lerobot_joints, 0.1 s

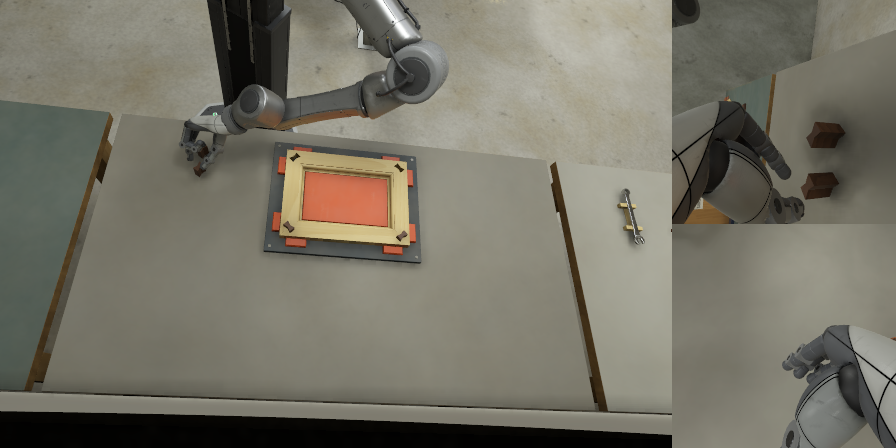R joints 38 23 -35 131 -11 -59 140, 608 -10 558, 44 88 17, 89 -45 2, 104, tips 9 -10 133, 25 112 135, 7 113 135, -11 113 131. L joints 19 73 -79 123 -31 -16 25, 412 219 57, 62 -2 -79, 3 100 0, 11, tips 15 -31 135, 16 -70 136, 7 -47 80, -11 -44 72. Torso joints 884. Base. Camera 772 671 955, -40 -9 -91, -49 86 14
{"right_j1.pos": 37.8, "right_j2.pos": 22.7, "right_j3.pos": -34.8, "right_j4.pos": 131.1, "right_j5.pos": -11.4, "right_j6.pos": -59.1, "right_j7.pos": 139.9, "right_grip.pos": 100, "right_thumb_x.pos": 8.8, "right_thumb_y.pos": -10.0, "right_thumb_z.pos": 133.1, "right_index_x.pos": 24.9, "right_index_y.pos": 112.3, "right_index_z.pos": 134.9, "right_middle_x.pos": 6.5, "right_middle_y.pos": 112.7, "right_middle_z.pos": 135.3, "right_ring_x.pos": -11.4, "right_ring_y.pos": 113.1, "right_ring_z.pos": 131.3, "left_j1.pos": 18.8, "left_j2.pos": 72.8, "left_j3.pos": -78.9, "left_j4.pos": 123.0, "left_j5.pos": -31.1, "left_j6.pos": -15.8, "left_j7.pos": 24.5, "left_grip.pos": 11, "left_thumb_x.pos": 15.3, "left_thumb_y.pos": -31.2, "left_thumb_z.pos": 134.5, "left_index_x.pos": 16.3, "left_index_y.pos": -69.7, "left_index_z.pos": 135.8, "left_middle_x.pos": 7.0, "left_middle_y.pos": -47.3, "left_middle_z.pos": 80.5, "left_ring_x.pos": -10.7, "left_ring_y.pos": -43.7, "left_ring_z.pos": 71.6, "t1.pos": 883.8, "forward.pos": 0.0, "left.pos": 0.0, "turn_left.pos": 0.0}

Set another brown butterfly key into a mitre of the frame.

{"right_j1.pos": 37.8, "right_j2.pos": 22.7, "right_j3.pos": -34.8, "right_j4.pos": 131.1, "right_j5.pos": -11.4, "right_j6.pos": -59.1, "right_j7.pos": 139.9, "right_grip.pos": 100, "right_thumb_x.pos": 8.8, "right_thumb_y.pos": -9.9, "right_thumb_z.pos": 133.1, "right_index_x.pos": 24.9, "right_index_y.pos": 112.2, "right_index_z.pos": 134.9, "right_middle_x.pos": 6.5, "right_middle_y.pos": 112.7, "right_middle_z.pos": 135.4, "right_ring_x.pos": -11.4, "right_ring_y.pos": 113.1, "right_ring_z.pos": 131.4, "left_j1.pos": 18.1, "left_j2.pos": 71.2, "left_j3.pos": -78.6, "left_j4.pos": 120.2, "left_j5.pos": -31.5, "left_j6.pos": -13.9, "left_j7.pos": 23.8, "left_grip.pos": 11, "left_thumb_x.pos": 15.1, "left_thumb_y.pos": -31.4, "left_thumb_z.pos": 134.1, "left_index_x.pos": 16.1, "left_index_y.pos": -70.1, "left_index_z.pos": 135.8, "left_middle_x.pos": 7.0, "left_middle_y.pos": -47.2, "left_middle_z.pos": 80.4, "left_ring_x.pos": -10.7, "left_ring_y.pos": -43.5, "left_ring_z.pos": 71.2, "t1.pos": 883.8, "forward.pos": 0.0, "left.pos": 0.0, "turn_left.pos": 0.0}
